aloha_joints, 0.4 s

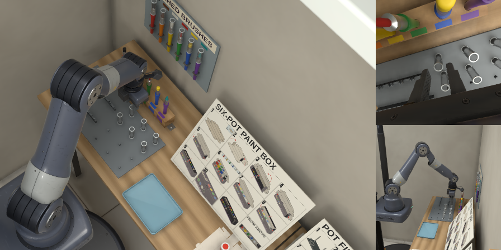R joints -19 44 85 0 51 21, 506 159 92, 0 0 -100, -3 -100 0, 30. Torso joints 510. Base. Camera 8 -443 1509, 37 27 -89, 74 -66 11
[-0.340, 0.761, 1.488, 0.003, 0.892, 0.366, 0.28, 0.510, 0.000, 0.000, 0.000]

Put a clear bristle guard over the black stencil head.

[-0.340, 0.774, 1.485, 0.003, 0.882, 0.366, 0.28, 0.510, 0.000, 0.000, 0.000]
